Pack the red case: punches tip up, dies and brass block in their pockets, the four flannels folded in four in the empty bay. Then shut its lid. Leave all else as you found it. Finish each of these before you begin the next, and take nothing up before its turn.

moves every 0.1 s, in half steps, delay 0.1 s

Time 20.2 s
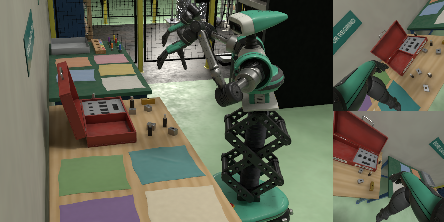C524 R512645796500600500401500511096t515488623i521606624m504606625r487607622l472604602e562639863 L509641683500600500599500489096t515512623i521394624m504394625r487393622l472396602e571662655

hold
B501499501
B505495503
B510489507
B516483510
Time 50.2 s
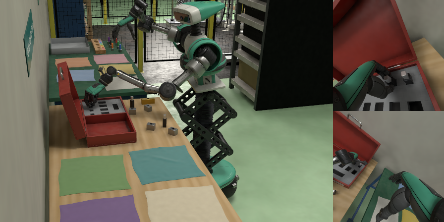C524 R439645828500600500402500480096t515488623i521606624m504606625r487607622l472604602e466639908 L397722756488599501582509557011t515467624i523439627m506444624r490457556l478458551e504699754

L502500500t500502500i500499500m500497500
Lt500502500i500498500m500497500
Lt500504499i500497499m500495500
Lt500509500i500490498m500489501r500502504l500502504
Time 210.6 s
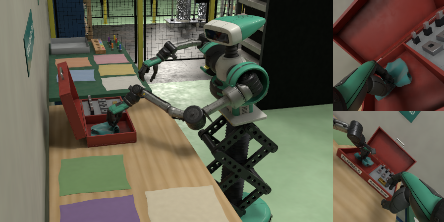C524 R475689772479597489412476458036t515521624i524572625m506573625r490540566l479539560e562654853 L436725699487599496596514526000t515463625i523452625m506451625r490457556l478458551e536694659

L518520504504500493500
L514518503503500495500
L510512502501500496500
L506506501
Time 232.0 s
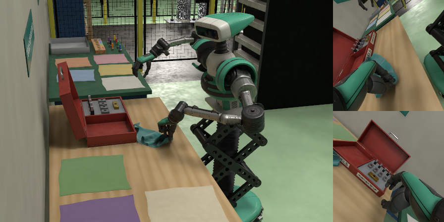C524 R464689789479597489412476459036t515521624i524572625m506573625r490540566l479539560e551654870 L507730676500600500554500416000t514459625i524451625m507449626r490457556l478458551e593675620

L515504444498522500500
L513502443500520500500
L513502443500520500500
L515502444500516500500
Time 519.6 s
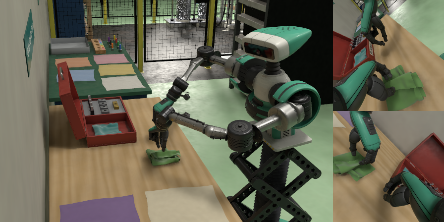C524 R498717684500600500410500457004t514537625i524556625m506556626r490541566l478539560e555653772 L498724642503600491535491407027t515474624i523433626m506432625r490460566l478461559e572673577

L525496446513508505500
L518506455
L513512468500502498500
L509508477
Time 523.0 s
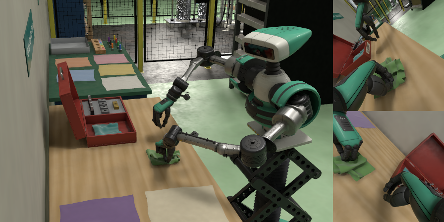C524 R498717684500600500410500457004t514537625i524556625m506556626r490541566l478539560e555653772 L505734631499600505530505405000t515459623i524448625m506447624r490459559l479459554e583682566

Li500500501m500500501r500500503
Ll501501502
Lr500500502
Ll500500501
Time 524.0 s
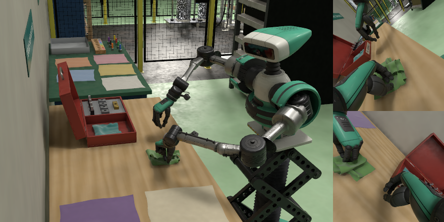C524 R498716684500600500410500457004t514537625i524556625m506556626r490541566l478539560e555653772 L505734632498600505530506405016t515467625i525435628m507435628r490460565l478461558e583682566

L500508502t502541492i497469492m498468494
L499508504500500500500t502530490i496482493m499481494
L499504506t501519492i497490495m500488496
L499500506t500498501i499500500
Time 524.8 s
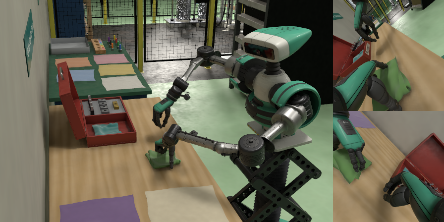C524 R498716684500600500410500457004t514537625i524556625m506556626r490541566l478539560e555653772 L504734634498600505529505405096t515515622i523391623m506387623r490459566l478461560e582683567

L499504506m500503501
L499506506
L499506506
L498506508
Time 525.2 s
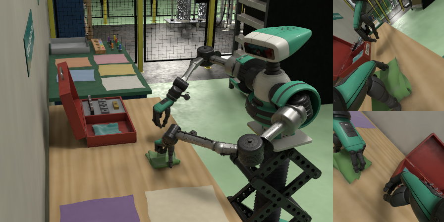C524 R498716684500600500410500457004t514537625i524556625m506556626r490541566l478539560e555653772 L504735635498600505529506405096t515514622i524394624m506393625r490459566l478461560e581683568

L498506508t500497501
L498504508
L500504508t500496501
L500504508
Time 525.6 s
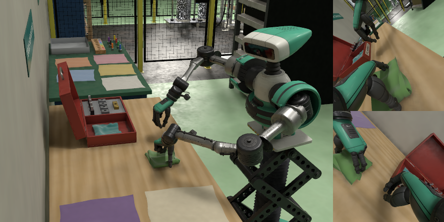C524 R498716684500600500410500457004t514537625i524556625m506556626r490541566l478539560e555653772 L503735637498600505530506405096t515514622i524394624m506394625r490459566l478461560e581683569

L500506508t500496501i499501500
L498504508m500500501
L498504508
L499506506t501496501
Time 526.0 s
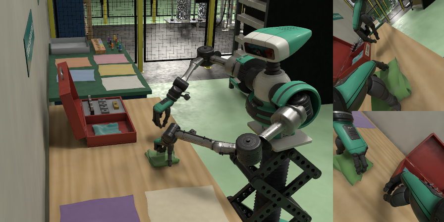C524 R498716684500600500410500457004t514537625i524556625m506556626r490541566l478539560e555653772 L503735638498600505529506405096t515513622i523395624m506394625r490459566l478461560e580683570

L499506506i500499500
L499506506t501498500
L498504508t500500499
L500504508t500503499
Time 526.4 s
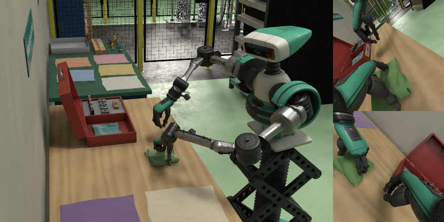C524 R498716684500600500410500457004t514537625i524556625m506556626r490541566l478539560e555653772 L502735639498600506529506405096t515511622i523394624m506394626r490459566l478461560e579683571

L500506508t499505499
L500506508t499504499
L498504508
L498504508
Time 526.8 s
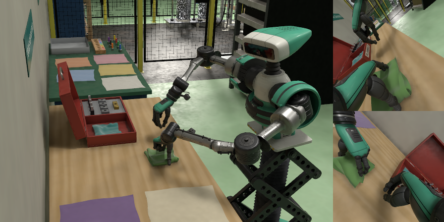C524 R498716684500600500410500457004t514537625i524556625m506556626r490541566l478539560e555653772 L502735641498600506529506405096t515516621i523394624m506394626r490459566l478461560e579684572

L499504506t500497502
L499506506t501496502m500500499
L499506506t501496502
L498504508
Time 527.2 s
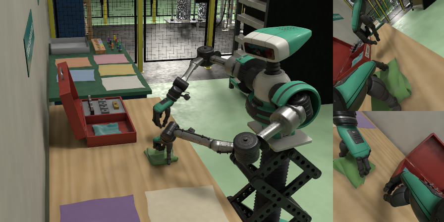C524 R498716684500600500410500457004t514537625i524556625m506556626r490541566l478539560e555653772 L502735642498600506529506405096t515515622i523394624m506394625r490459566l478461560e578684573

Lt501496502i501500500
Lt501496502
Lt500496501m499499501
Lt500496501
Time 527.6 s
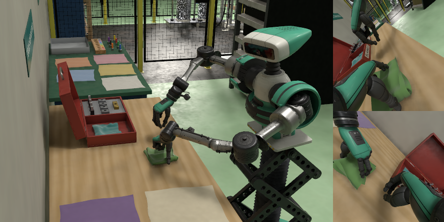C524 R498717684500600500410500457004t514537625i524556625m506556626r490541566l478539560e555653772 L501735643498600505529506405096t515514622i524394624m506394625r490459566l478461560e578684574

Lt500496501
hold
Li500501500
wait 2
Lm501500500
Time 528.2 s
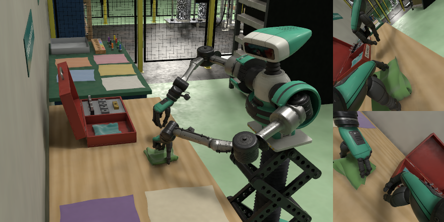C524 R498716684500600500410500457004t514537625i524556625m506556626r490541566l478539560e555653772 L501735643498600505529506405096t515512623i524394624m506393625r490459566l478461560e578683574

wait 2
Li500501500m500501500
Li500503500
Li499504501
Lt501497501i499505502
Li499506502
Li499507502
Li499507502
Li500506502
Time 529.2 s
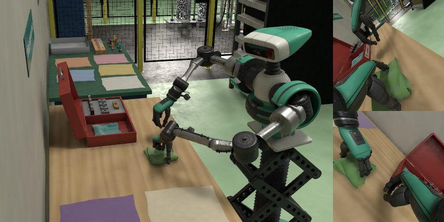C524 R498716684500600500410500457004t514537625i524556625m506556626r490541566l478539560e555653772 L501735643498600505529506405096t515512623i523399625m506394625r490459566l478461560e578683574

Lt500498500i500506501
Li500506501m501499501
Lt500499500
Lt500499500
Lt500498500i500505501
Lt500497500
Lm499500499
Li499505501
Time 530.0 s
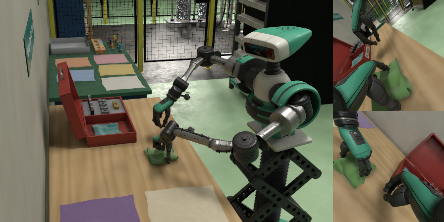C524 R498716684500600500410500457004t514537625i524556625m506556626r490541566l478539560e555653772 L501735643498600506529506405096t515511623i523402626m507393626r490459566l478461560e578684574

Lt501497501i499506501
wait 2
L502486498498500500500t500495503i500505502m500501500
R498500498t501494500i500506500m500506500 L503464497496498499500t500486502i501506500m500507500
R497498495502502502500t501488500i500512500m500512500 L503438488497494497500t499484501i501507499m500512500
R497498493t500484499i500516500m500516499 L505428479497488497500t499490500i501503498m500512500
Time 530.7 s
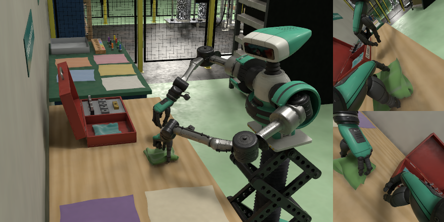C524 R498717684500600500410500457004t514537625i524556625m506556626r490541566l478539560e555653772 L502733643498600505529505405092t516507624i523406627m506394625r490459566l478461560e577682573

R497498493t500485500i500515501m500515500 L508440467497478497500t500493499i500504498m500512500
R497498493i500510500 L510458457498470498500t500491499i500509499m500512500
R498498491 L509468451498464498500t500489500i500511500m500512500e529474453
R498498491t500498500 L508470446496462499500t500489500i500513500m500512500
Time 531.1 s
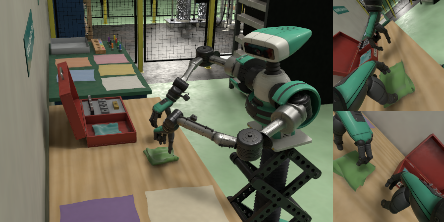C524 R497716682499600501409500458040t515520625i524575626m506575625r490541566l478539560e554652770 L503720637500600502543502410063t515491624i523415625m506411625r490459566l478461560e580677566

R496498491500502500500 L511470445496464499500t500490500i500511500m500512500
R495498493 L512472445498464498500t500493500i500505500m500511500
R495498493 L510476447498464498500t500498500i500504500m500505500
R497498493 L509480451498462498500t500501500i501500500
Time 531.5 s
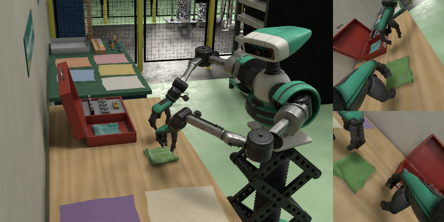C524 R496716681500600501409500458043t515518625i524576625m506576625r490541566l478539560e552652769 L505715627500600501562501422038t515479624i524428625m506424625r490459566l478461560e587672557

R497498493 L510486455498464500500t501489497i499508498m500505498r500500499l501500499
R497498493500502500500 L509488459500464500500t500498500i500501500m500502500r500501500l501500500
R496498491 L509490459500464500500t501492498i499504499m500504499r500500499l500500499
R496498491 L510490457500462498500t499504501i501497501m500499501r500500501l500500501
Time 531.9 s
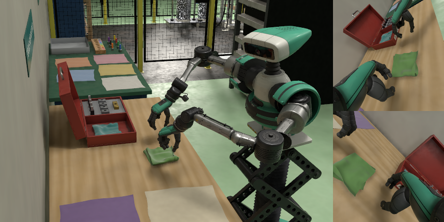C524 R495716679500600501409500459044t515518625i524576625m506576625r490541566l478539560e551652767 L507711616500600500583500443025t516472623i523433624m506431624r490459565l479461559e594670552

R497498493 L512492458500462498500
R497498493 L510492457500464500500e524486483
R497498493500502500500 L510490457498464500500i500499500
R495498493 L510490457498464500500
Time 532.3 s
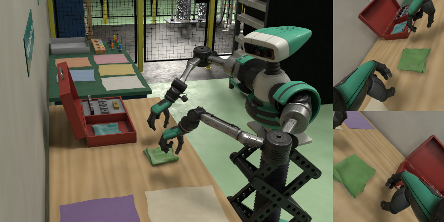C524 R495715677500600501409500459044t515518625i524576625m506576625r490541566l478539560e549652766 L509709608500600501594500467030t515475624i524430625m506430625r490459566l479461560e599668548

R496498491 L510490457500462500500
R496498491 L510490457500464500500
R497496493 L508492463500468498500
R499498496 L507494469498474498500
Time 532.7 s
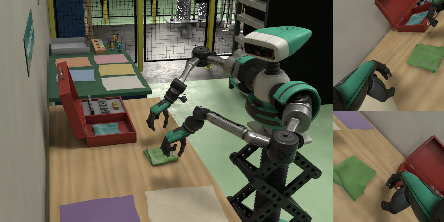C524 R494715676500600501408500460044t515518625i524576625m506576625r490541566l478539560e548651764 L511707600500600501599500490031t515476624i524430625m506430625r490459566l479461560e604666545

R499498496 L505494479498480500500
L504496484498486500500
L502498490500492500500
R500500500500502500500
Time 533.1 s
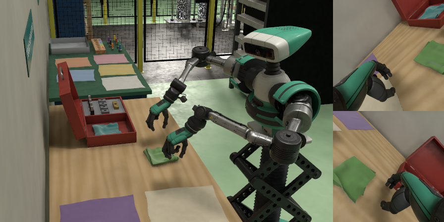C524 R493715675500600501408500460044t515518625i524576625m506576625r490541566l478539560e547651764 L512706594500600500600500508031t515476624i524430625m506430625r490459566l479461560e605666545

hold
hold
hold
R498502481
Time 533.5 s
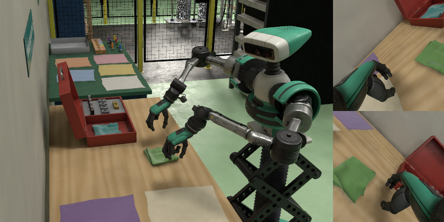C524 R493715675500600501408500461044t515518625i524576625m506576625r490541566l478539560e547651764 L512706593500600501600500509031t515476624i524430625m506430625r490459566l479461560e605666544

R497504458
R495508431498502498500
R495512413e454490424
R496514403500502498500e453494411
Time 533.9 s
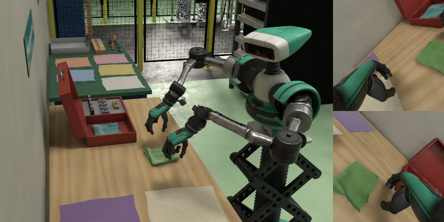C524 R493716665501600500408501462044t515518625i524576625m506576625r490541566l478539560e543651757 L512706593500600500600500509031t515476624i524430625m506430625r490459566l479461560e605666544

R496514403500504500500e458500406
R494530410 L502500500
R492542420498504500500
R493554443
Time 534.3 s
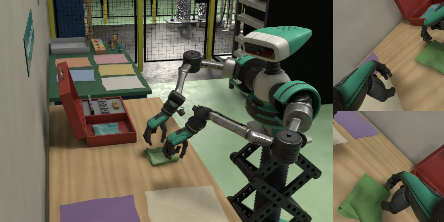C524 R492721646502600501407502463044t515518625i524576625m506576625r490541566l478539560e534651739 L512706593500600500600500509031t515476624i524430625m506430625r490459566l479461560e605665544

R494556464
R497548485
R498536498
R500520502
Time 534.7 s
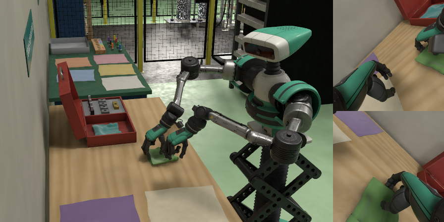C524 R491731639502600500407502464044t515518625i524576625m506576625r490541566l478539560e532657729 L512706593500600500600500509031t515476624i524430625m506430625r490459566l479461560e605665544

R502508500500502500500
R502500500
R502498500500500500500
hold
hold
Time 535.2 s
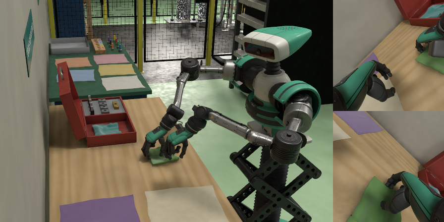C524 R491733639502600500406502465044t515518625i524576625m506576625r490541566l478539560e532658729 L512706593500600501600500509031t515476624i524430625m506430625r490459566l479461560e605665544

R500502500
R500506500
R500508500
R500508500
R500508500
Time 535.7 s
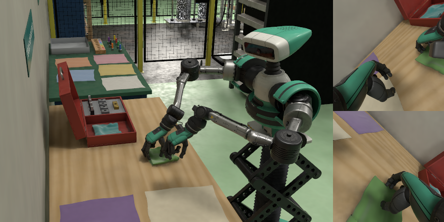C524 R491734639502600500406502465044t515518625i524576625m506576625r490541566l478539560e532658728 L512706593500600500600500509031t515476624i524430625m506430625r490459566l479461560e605665544

R502510500
hold
R500510502
R500510502
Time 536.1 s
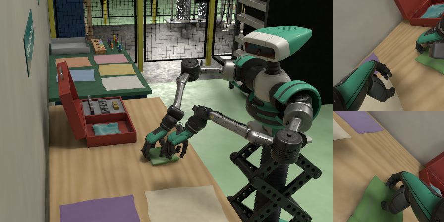C524 R491734639502600500406502465044t514518624i524576625m506576625r490541566l478539560e532659728 L512706593500600500600500509031t515476624i524430625m506430625r490459566l479461560e605665544

hold
Rt501500500m500501500
Rt501503500i500497500m500498500
Rt501505500i500495500m500495500
hold
Rt501505500i500495500m500495500
R500508502t501505500i500495500m500495500
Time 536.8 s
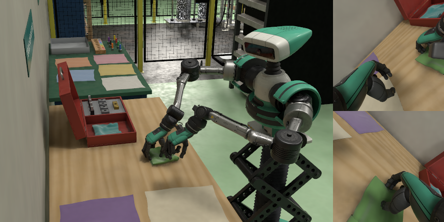C524 R491734639502600500406502465039t514518624i524572625m506572625r490541566l478539560e532659728 L512706593500600500600500509031t515476624i524430625m506430625r490459566l479461560e605665544

Rt501505500m500495500
Rt501506500i500495500m500495500
Ri500495500m500495500
Rt501502500i500495500m500495500
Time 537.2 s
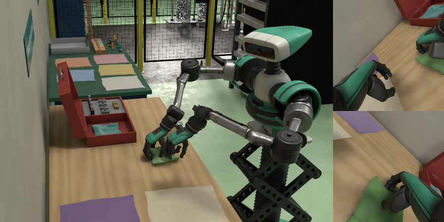C524 R491734639502600500407502465033t514519625i524567625m506567625r490541566l478539560e532659728 L512706593500600500600500509031t515476624i524430625m506430625r490459566l479461560e605665544

Ri500495500m500495500
R498510502i500495500m500495500
Ri500495500m500495500
Ri500495500m500495500
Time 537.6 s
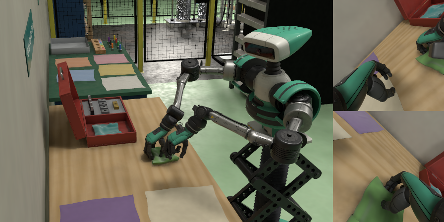C524 R491734639502600500406502465028t514519625i524561625m506561625r490541566l478539560e532659728 L512706593500600500600500509031t515476624i524430625m506430625r490459566l479461560e605665544

Ri500494500m500495500
R500508502i500494500m500495500
Ri500494500m500494500
Ri500494500m500494500
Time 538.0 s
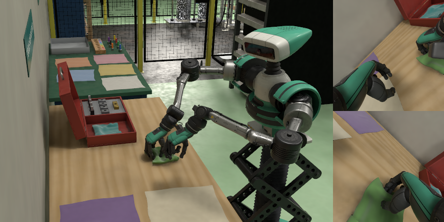C524 R491734639502600500406502465022t514519625i524555626m506556626r490541566l478539560e531659728 L512706593500600500600500509031t515476624i524430625m506430625r490459566l479461560e605665544

R500510502i499494499m500494500
Ri499494498m500494499
Rt502519496i498493497m499494496r500500499l501500499
Rt503533491i496489495m499489493r500500497l501500497
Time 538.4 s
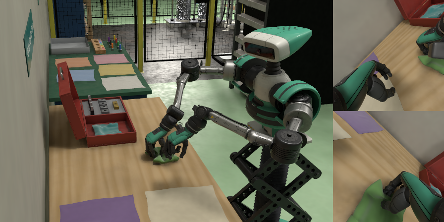C524 R491734639502600500406502465015t514518625i524548625m506549626r490541566l478539560e532659728 L512706593500600500600500509031t515476624i524430625m506430625r490459566l479461560e605665544

R500508502t504541485i495486493m498486490
Rr500500497
Rt504534486i496484492m500487492r500500497l501501497
R500508502t504534486m499486492
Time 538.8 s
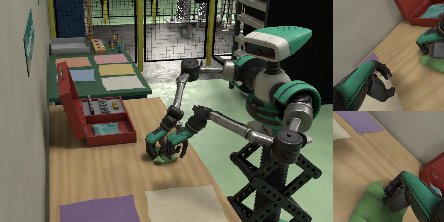C524 R491735639502600500406502465003t515528623i522546624m505546623r490541563l479539557e532659728 L512706593500600500600500509031t515476624i524430625m506430625r490459566l479461560e605665544

Rt504535486m498485492r500500497
R502510502r500500497l500500498
Rt504536485i495485492m498485491l500500498
Rr499501497l500500498
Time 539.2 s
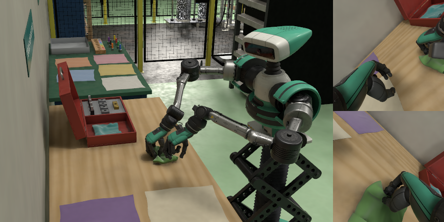C524 R491734639502600500406502465002t515528624i523546624m506546624r491541560l479540554e532659728 L512706593500600500600500509031t515476624i524430625m506430625r490459566l479461560e605665544

Rl500501498
Rt504537485
Rr500501499l500501499
Rr500501499l500501499
hold
Rr500501499l500501500
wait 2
R500498500
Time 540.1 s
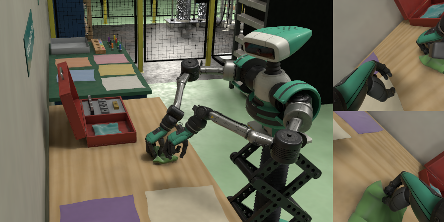C524 R491734639502600500406502465002t515529624i523546624m506546625r490543556l478542551e532659728 L512706593500600500600500509031t515476624i524430625m506430625r490459566l479461560e605665544

R500492502
R502480502
R502468502
R503460503502502502500
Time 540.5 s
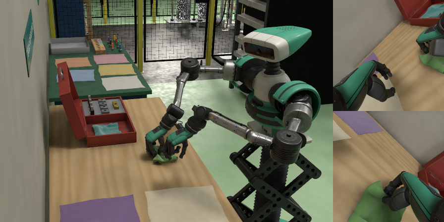C524 R491732640502600500406502465002t516529624i523546624m506546625r490543556l478542551e532658729 L512706593500600501600500509031t515476624i524430625m506430625r490459566l479461560e605666544

R503462505
R505466503500500502500
R503472503
R503478503
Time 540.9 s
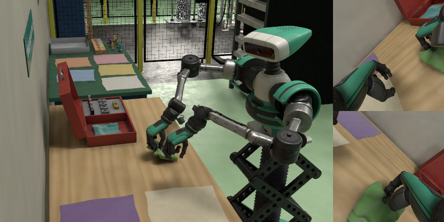C524 R491725640501600501406501465002t516529624i523546624m506546625r490543556l478542551e532654731 L512706593500600501600500509031t515476624i524430625m506430625r490459566l479461560e605665544

R503484503
R502492502
hold
hold
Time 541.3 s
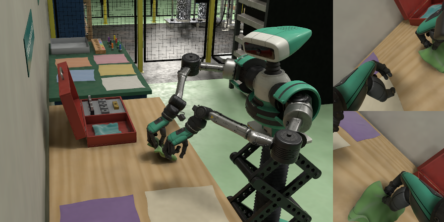C524 R492722641501600500406501465002t516529624i523546624m506546625r490543556l478542551e532653732 L512706593500600500600500509031t515476624i524430625m506430625r490459566l479461560e605665544

hold
hold
hold
hold
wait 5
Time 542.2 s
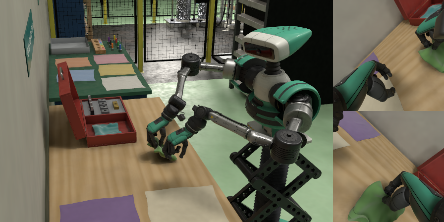C524 R492722641501600500406501465002t516529624i523546624m506546625r490543556l478542551e532653732 L512706593500600500600500509031t515476624i524430625m506430625r490459566l479461560e605665544

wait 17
R505488505500500502500
R509476512
R514460522500502502500
R516452528
